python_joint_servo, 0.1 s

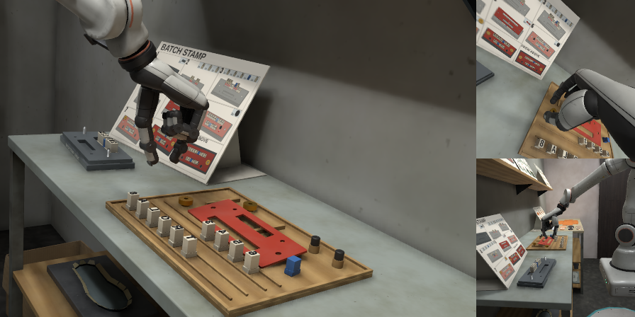R joints 33 -9 126 25 41 -67, 504 -175 100, 1 1 -100, 100 -1 1, 9, tips 29 44 177, 29 90 178, 7 58 91, -14 54 83, -30 53 77. Torso joints 365. Base. Camera 15 -1037 388, 58 76 -27, 81 -58 12
arm.servo_j([0.573, -0.162, 2.205, 0.436, 0.714, -1.175])
arm.gripper.move(0.009)
arm.move_thumb(0.029, 0.044, 0.177)
arm.move_index(0.029, 0.090, 0.178)
arm.move_middle(0.007, 0.058, 0.091)
arm.move_ring(-0.014, 0.054, 0.083)
arm.move_little(-0.030, 0.053, 0.077)
torso.move(0.365)
base.move(0.000, 0.000, 0.000)

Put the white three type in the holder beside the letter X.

arm.servo_j([0.704, -0.065, 2.111, 0.464, 0.785, -1.344])
arm.gripper.move(0.008)
arm.move_thumb(0.029, 0.044, 0.178)
arm.move_index(0.029, 0.091, 0.178)
arm.move_little(-0.029, 0.053, 0.078)
